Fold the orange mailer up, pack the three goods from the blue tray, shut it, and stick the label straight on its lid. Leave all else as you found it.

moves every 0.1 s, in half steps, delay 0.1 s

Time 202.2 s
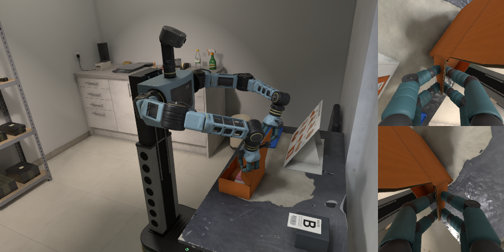C524 R552665503497594534526533409000t519493630i519505630m481505630r481493630e480592479 L587665562469594486408467478000t518506630i519494631m481493630r481506630e573609641

R493504521510564509500 L479504493504436514500
R495504522510564509500 L479506493502436513500i500542463
R497506522512566508500 L480506492502436513500
R500506521512566508500t500529480i500463467 L480506490500434513500
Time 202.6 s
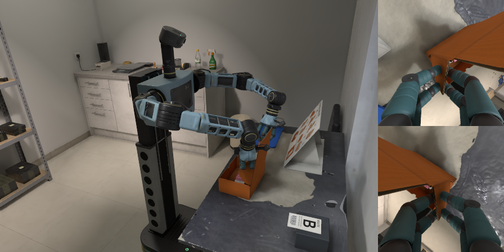C524 R552665506506593537491538408000t519492630i519504629m481505630r481493630e476590477 L584665561470593477424462446000t518507631i519495630m481494630r481506631e573610646

R502506521513566506500e480490492 L483508488500436513500i500540464m500539465r500459462
R500508521511564504500i500464469m500461465r500541463e481484494 L482508490498438512500
R496510520508560500500e475482492 L479512493495442509500i500540466
R483518522500542487500e461492486 L470518503487458494500
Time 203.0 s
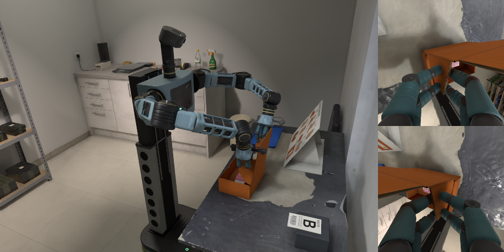C524 R552665510518591538458542420000t518491630i519503628m481505630r481492631e472588476 L581665559476591467450459424000t518508631i519496629m481494629r481506631e572610651

R467526525489524474500i500465471m500462466r500542462e441508475 L459526517480476477500i500538467m500538466
R456536526481508460500e431520472 L452536525475492465500i500537469r500458461
R452542527478502457500i500467473e432530475 L452542527475498461500
R454548525478500455500e436550478 L454548525475502461500
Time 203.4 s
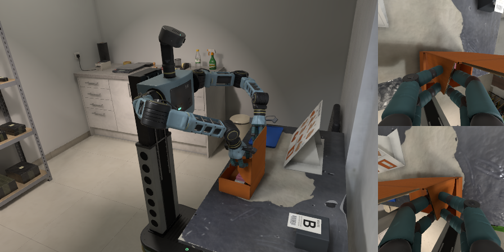C524 R548668514537589528453544423000t518490630i519502627m481505629r481492631e462588472 L576667561494588454455456422000t518509631i519497629m481494629r481507631e569610663

R459552525480498458500t500531479i500468475r500542461e436566478 L457552522475502461500i500536471m500538467
R463556524480498458500i500466470m500461465r500542463e441588481 L462556522475502461500i500535473
R468556523481498460500e444596491 L466556516476502463500e475524532
R478544518486500471500 L474546511482502476500e478530524
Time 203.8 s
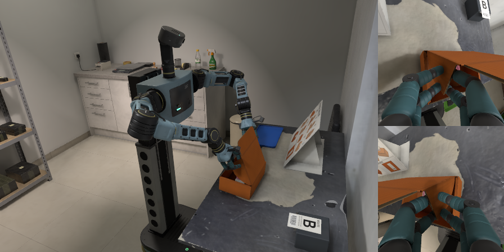C524 R541674517559579516465542416000t518489630i519501626m481504629r481492631e451600469 L569674565516579441444458429000t518510631i519498628m481494629r481507631e563614673

hold
R496518505 Lt501466476i500534474r500458459
hold
hold
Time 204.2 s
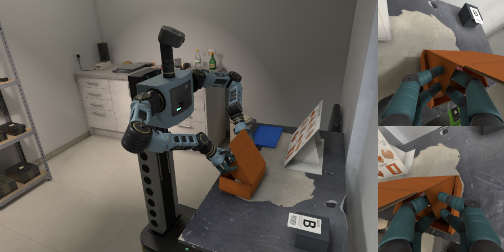C524 R539677519568573510469541414000t518490630i519501626m481504629r481492631e448606469 L567677567524572435439459432000t518510631i519498628m481494629r481507631e561617675

Li500533475
hold
R501514503501496503500 L501516498503502505500
R499520504500496500500 L498520499500502500500i500533477
R496524507497496495500e491526501 L496526501497502497500
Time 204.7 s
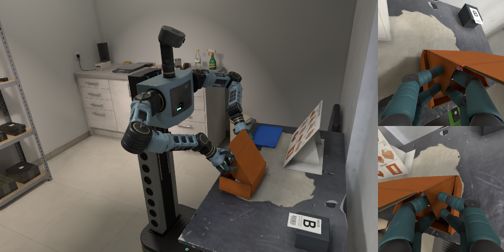C524 R539677519569572510470541414000t518490630i519501626m481504629r481492631e447607469 L567677566525572435439459432000t518509631i519498628m481494629r481507631e561617675

R495528509496498492500e484546505 L493528502495502494500
R496526507496498492500e479548506 L494526500497504497500
Re486536506 L496522499
R499516502 Li500532478r500457458
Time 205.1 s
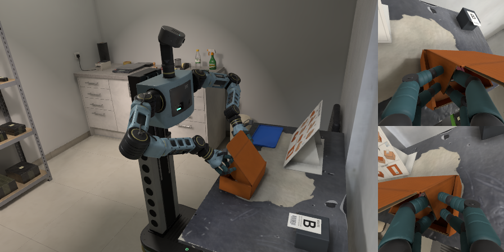C524 R538679520573568507472540413000t518490630i519501626m481504629r481492631e444613470 L566679567529568432437461433000t518509631i519498628m481494629r481507631e560619676

hold
R502512501503496505500 L501514496504502508500
hold
hold
R501510503t500525486i500473480m500468476r500535474e499508502 L501510498506506506500t500467477i500529482m500536470r500459460
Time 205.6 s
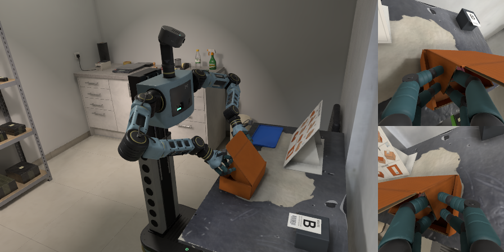C524 R538679520573568508472540413000t518490630i519501626m481504629r481492631e443614470 L566679567530567432436461434000t518510631i519498628m481494629r481507631e560620676

R501506503501498503500t500509496i500490494m500488493r500514493e488522505 L499506497508508502500t500472482i500521490m500530478r500464469
R499504502502500501500t500499500i500501500m500501500r500499500e477532507 L498502499510510501500t500477488i500513496m500523486r500470478
Rt500497500i500503500m500503500r500497500e476538511 L496502499510512501500t501481491i500509498m500517491r500475484
R498502499500500500500t500496500i500504501m500504500r500496500 Lt501484492i500508498m500514492r500479486
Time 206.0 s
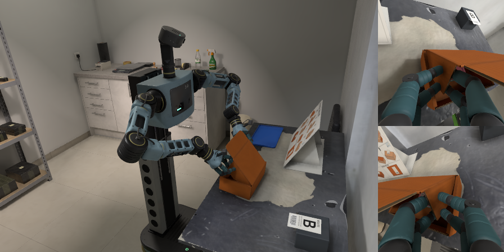C524 R538679520574567508472540413000t518488631i519502626m481506630r481489632e440618471 L566679567529568433434463434000t518509631i519497629m481493630r481507631e560619677

R498500499499498504500r500498499 L497504497t501485493i500507498m500512494r500482489
R489486501503492511500t500499500 L499506497503504503500t500486494i500505499m500511495r500485491
R477472507507486523500t500501500i500501500 L499506497t500488495m499510496r500487493
R467460513513484531500 Li500504499m500509496r500488493
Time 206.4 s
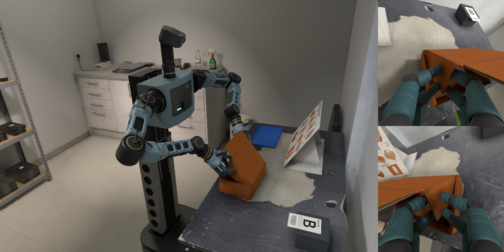C524 R537679520571570509472540413005t518485631i519506627m481510630r481487631e438617471 L565678567527569433432464436000t519509631i519496629m481492630r481507631e560618677

R460452513518484535500 Lt500489496i500504500m499508497r500489494
R461446496520488538500
R465444470517494539500 Lt500490496i500504500r500490495
R476444430510502543500i500502501m500503500r500497500 Lm499508497
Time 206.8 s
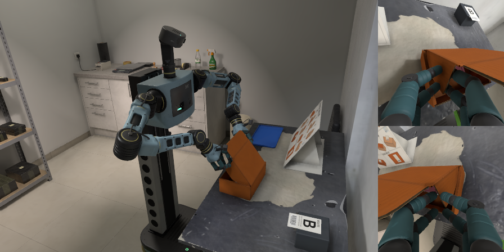C524 R531671521556580521471543414004t518486630i519506627m481510630r481487631e436610470 L565678567527569433432464436000t518510632i519495630m481492630r481507631e560618676

R486448403503506545500
R495460417500504534500t500499500i500503501 Lm499507497r500490495
R498476451i500505502m500503501r500499500
R500490481500500508500i500506503 Li500504500
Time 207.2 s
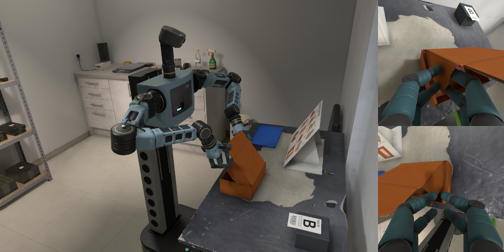C524 R528664508538590523460538416007t518486630i519508628m481513630r481484631e436606470 L565679567526570433432464436000t518510632i519495630m481492630r481508631e560618676

R497498495m500502501
Rt501499501i500504502m500502501
hold
Ri500502501
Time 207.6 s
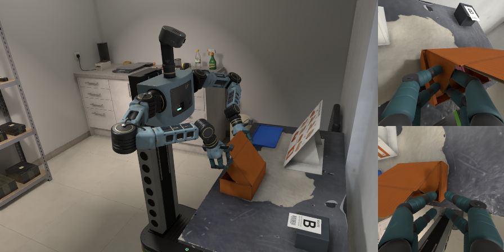C524 R528663507536591523459537416015t519484631i519515631m481515631r481484631e436606470 L565679567526570433432464436000t518510632i519495630m481492630r481508631e560618676

hold
R500502500
hold
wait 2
R518484503500526506500t500495500i500506500m500506500r500495500
